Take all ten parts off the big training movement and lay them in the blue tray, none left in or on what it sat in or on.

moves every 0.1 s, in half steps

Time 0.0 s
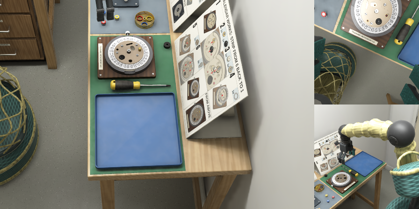C558 R470777507501600500522500403112e359676518

hold
R502502499
R511512500500498500500
R523528500498492501500e534502478
R538544498497488503500e556504461
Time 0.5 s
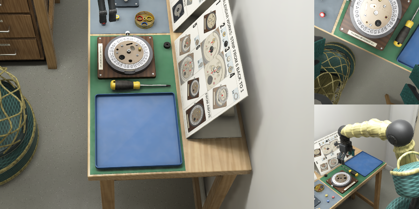C558 R472780507500600499525499403112e362676516

R551558500499486503500e573508455
R558570499500484500500e583514449
R559574503500482500500e586520445
R555574503502484499500e582524445
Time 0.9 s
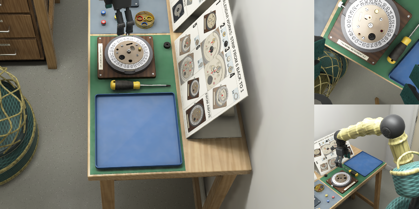C558 R485794507498600498537499407112e381679505

R550566502503486497500e573524450
R539554502503488497500e557520459
R526538501501492497500e540516470
R513518501
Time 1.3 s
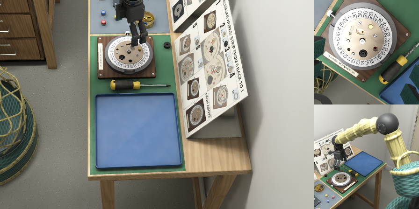C558 R493806507499600500545500410112e394684496

hold
hold
hold
hold
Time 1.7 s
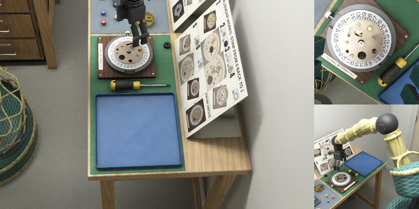C558 R494807507500600500545500411112e395685496

R506516493500494500460
R510534488500488500460
R512558487500486500460
R507574491500486500460
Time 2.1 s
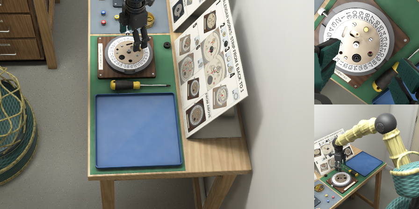C558 R496815505500600500552500414072e400687493

R504566499500486500460
R501548502500488500460
R498526501500492500474
hold
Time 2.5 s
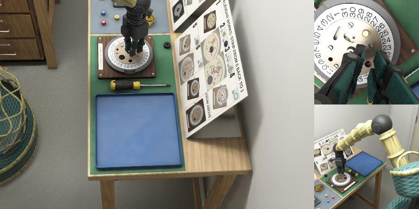C558 R497826505499600500559500419016e407691492

hold
hold
R499516498498500501500
R499530496
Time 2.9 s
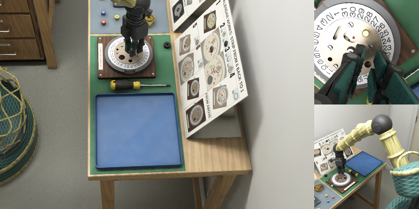C558 R497827505499600499559500419016e407692492

R499536498
R500532500
R498522501
R500516500
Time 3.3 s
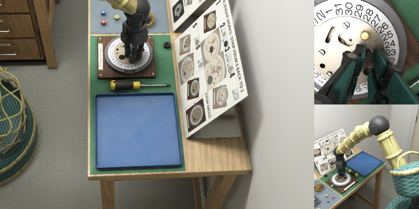C558 R497834504499600499559500419016e411694493

R500510500
R500506500500500500484
hold
R500506500500498500500
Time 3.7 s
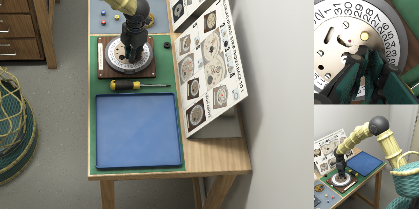C558 R497835504499600499559500419008e412695492

hold
hold
R500506500499492503500
R502506499499484503500
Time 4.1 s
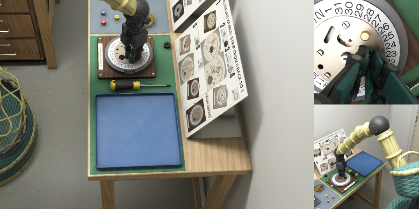C558 R497835504499600499562500421008e412695492

R503506497500472500500
R505506496500460500500
R507506495501446502500
R509506495501434502500
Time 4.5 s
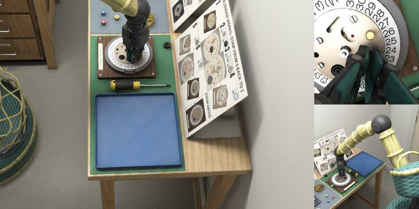C558 R498835503499600499582500443008e413696484

R511506496500418500500
R514506497500404500500
R515506501500398500500
R514506503500396500500
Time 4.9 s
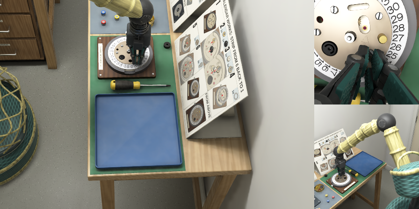C558 R501835502500600498600500508008e417700468

R514506508501396502500
R512506508503396501500
R511506511503396501500
R507506512502402499500
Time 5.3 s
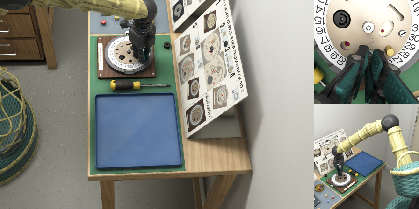C558 R504835504501600498564501577008e422708452

R504506511502428499500
R503506507502456499510
R500504504502478499506
R498500501502496499500
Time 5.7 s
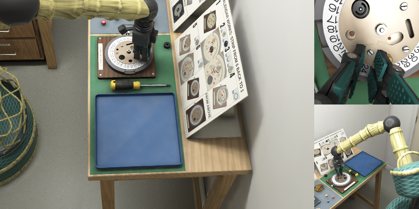C558 R505835505502600499531501595014e423713445

R499488498500516500500
R499474496500536500503
R493478494500566500500
R489490489500594500500
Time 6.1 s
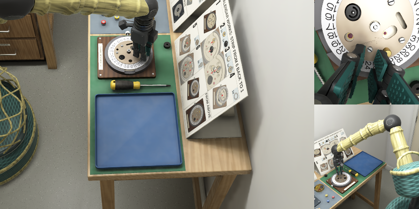C558 R504832505501600499550500587016e420708449

R488498490499604498500
R487500494497604499500
R484506498498606501500
R483512500500606500500
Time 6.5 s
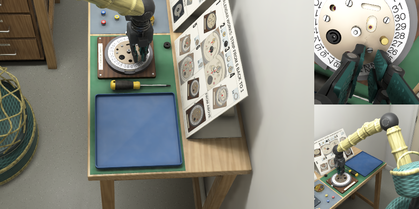C558 R501832503500600498599500515016e416700465

R484516502500606500500e487476595
R486514503498606501500e489482601
R486510508498604501500
R487506509498598501500
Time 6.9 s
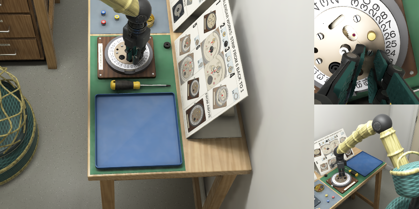C558 R498835504499600499578500438016e413695485

R491506505498560501500
R496506501498520501500
hold
hold
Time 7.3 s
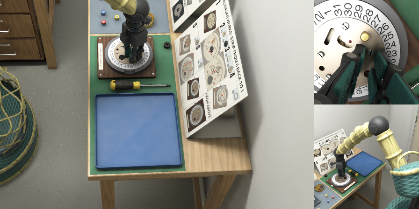C558 R497835504499600499558499419016e411695493

R499506498501496502492
R501506497501488502492
R504506494498452501492
R510504492498414501500
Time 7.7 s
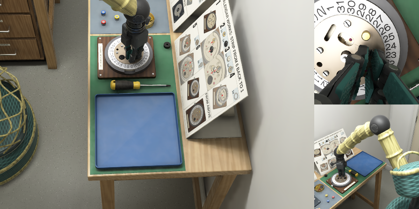C558 R497835504499600499564500424008e412695488

R512504493501396502500
R515504494501390502500
R516504498500390500500
R516506502500390500500
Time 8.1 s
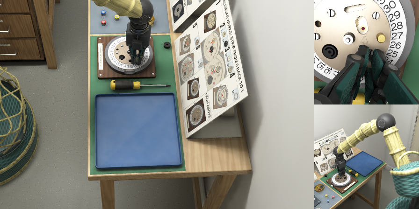C558 R500835502500600498600500500008e416699469

R515506505502390499500
R514506508503390501500
R511506511503392501500
R509504514502396499500
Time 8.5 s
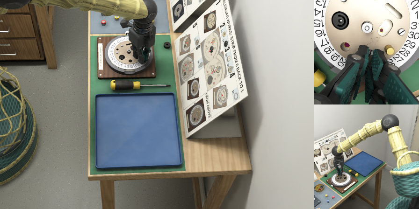C558 R504835504500600498568501573008e421708452

R504504511502420499500
R503504507502448499506
R500504504502472499500
R499500503502492499500
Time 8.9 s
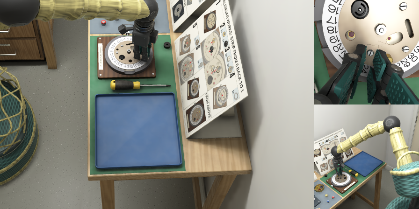C558 R504835505501600499532501595014e424713445

R499486498500514500500
R498474494499536498503
R493478494499566498500
R490490491500592500500
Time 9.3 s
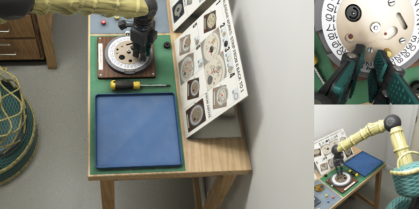C558 R504831504501600499558500582017e420708449

R490498491500602500500
R488500492497606499500
R483506496498606501500
R483512500498606501500
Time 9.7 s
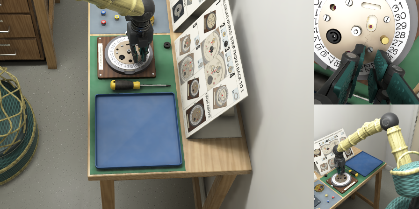C558 R501832503501600498597500525017e416700464

R485516501498606501500
R487514505499606498500
R486510508499604498500
R487504509498598501483e487490593
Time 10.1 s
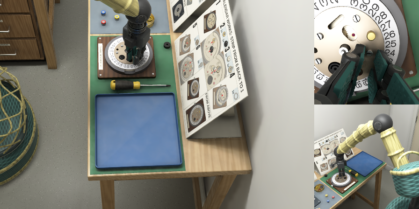C558 R498835504500600499578500438017e413695484

R491506505498558501500e494498562
R498506501498510501500e499502513
R504504494501456502500
R509504490501414502500
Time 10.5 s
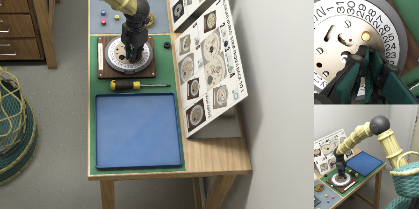C558 R497835504500600499570499429007e412695488

R512504491501396502500
R515504494501392502500
R514504497501390502500e523526414
R515504501502390499500
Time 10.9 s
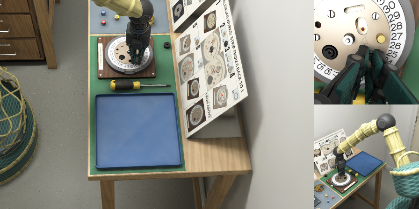C558 R500835503500600498600500500007e417699469

R515504505502390499500
R514504508502390499500
R512504510502390499500
R511504511502396499500
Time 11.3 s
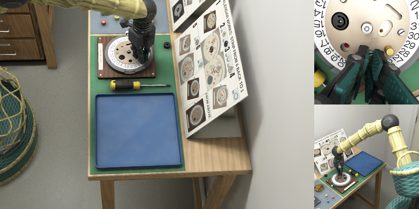C558 R504835504501600498568501573007e421707452

R506504510503420501500
R503504507502448499510
R501502504502472499506
R501500502502492499500
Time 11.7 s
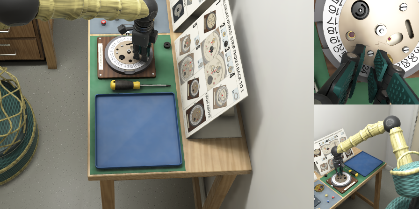C558 R504835505501600499533501594017e424713445

R501488497500514500500
R498474494499536498504
R493478494499566498500
R490490491500592500500
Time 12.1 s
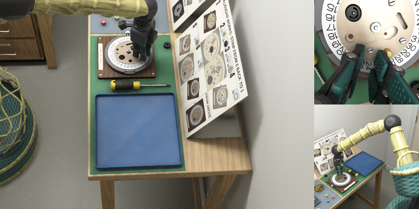C558 R504831504501600499558500582017e420708449

R490498491500604500500
R488500492497606499500
R483506496498604501500
R483512500498606501500
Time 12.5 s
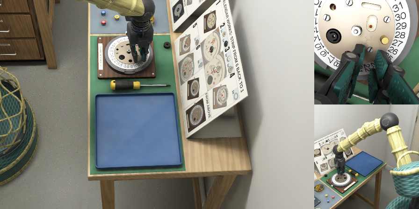C558 R501832503501600498597500525017e416700464

R484514502498606501500
R485514506499606498500
R486510508499606498500
R487506509498598501483
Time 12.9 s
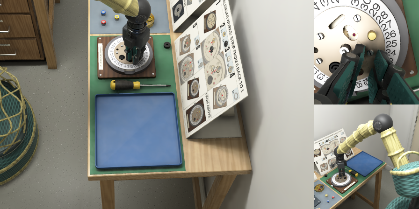C558 R498835504500600499578500438017e413695484

R494504507498558501500
R498504501498510501500
R504504494501456502500
R509504490501414502500
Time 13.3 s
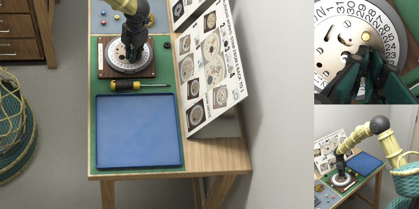C558 R497835504500600498570499429008e412695487

R512504491501396502500
R515504494501390502500
R516504498501390502500
R515504501502390499500
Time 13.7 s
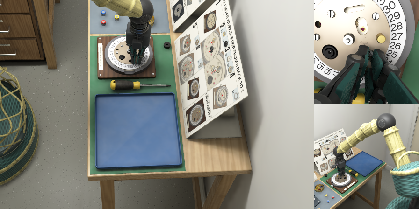C558 R500835503500600498600500500008e417700468

R515504505502390499500
R514504508502390499500
R512504510503392501500
R511504511503396501500
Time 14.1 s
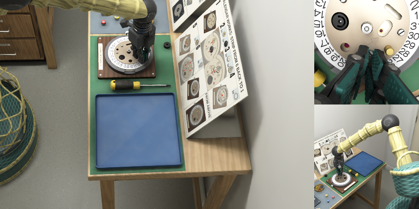C558 R504835504500600498568501573008e422708451

R506504510502420499500
R503504507501448497510
R501502504502472499506
hold
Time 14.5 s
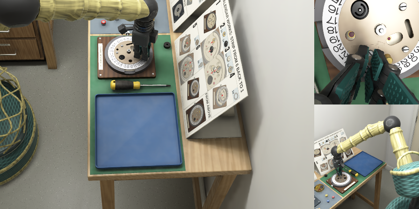C558 R504835505501600499532501595008e424713444

hold
hold
hold
hold
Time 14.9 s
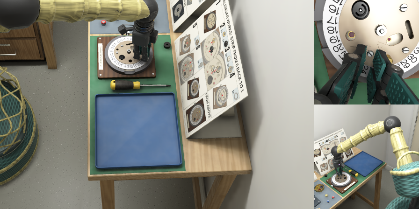C558 R504835505501600499532500595014e424714443

hold
hold
R501486497499514498500
R499474496499536498503
R493478494499566498500
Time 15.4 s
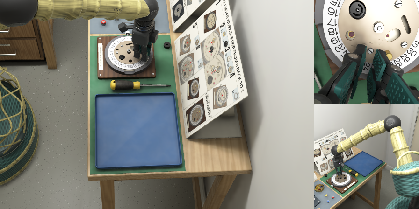C558 R504832505501600499544500590016e422711445

R490492491500592500500
R489498489498604501500
R488500492498606501500
R484504498497606499500
